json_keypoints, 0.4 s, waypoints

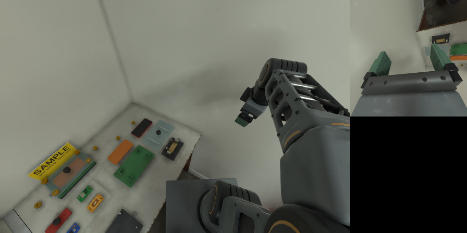R 333 -110 1216, 26 -10 -96, -71 66 -26, 94. Base. Camera 16 164 1583, 64 -2 -77, -4 -100 0
{"arm": {"points": [302.6, -98.2, 1331.8, 373.8, -147.7, 1231.2, 293.0, -72.9, 1201.8]}, "base": [0.0, 0.0, 0.000]}

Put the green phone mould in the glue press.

{"arm": {"points": [302.7, -98.1, 1331.9, 373.9, -147.7, 1231.3, 293.1, -72.8, 1201.8]}, "base": [17.3, 1.6, 0.193]}
